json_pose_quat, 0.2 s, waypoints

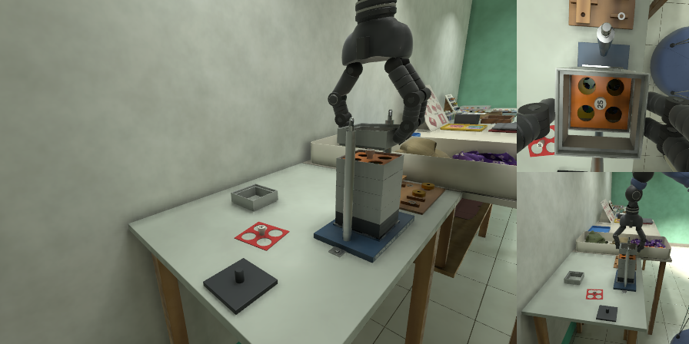R 624 -222 211, -5 -10 -99, -89 46 0, 85, tips 0 -57 177, 15 51 178, -15 51 178. Camera 657 305 286, 34 -90 -29, -94 -33 -6
{"arm": {"position": [0.624, -0.222, 0.211], "rotation": [0.048, 0.517, -0.854, 0.028], "gripper": 0.085, "thumb": [0.000, -0.057, 0.177], "index": [0.015, 0.051, 0.178], "middle": [-0.015, 0.051, 0.178]}}

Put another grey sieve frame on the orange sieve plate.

{"arm": {"position": [0.623, -0.221, 0.193], "rotation": [0.048, 0.517, -0.854, 0.027], "gripper": 0.070, "thumb": [0.000, -0.047, 0.177], "index": [0.015, 0.043, 0.177], "middle": [-0.015, 0.044, 0.177]}}
